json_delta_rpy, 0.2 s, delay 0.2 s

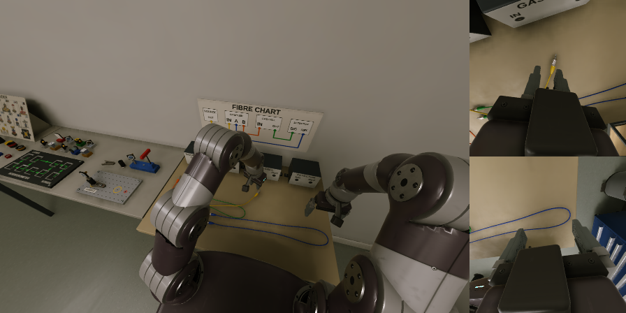R 362 -244 1013, 0 0 -100, 0 -100 0, 94. L 483 26 961, 20 -9 -98, -45 -90 -1, 30. Base. Camera 21 18 1607, 69 17 -71, 24 -97 0

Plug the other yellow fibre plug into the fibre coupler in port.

{"left": {"position": {"x": -0.3, "y": -3.1, "z": -1.8}, "rotation": {"roll": -0.3, "pitch": -0.3, "yaw": -0.2}}}
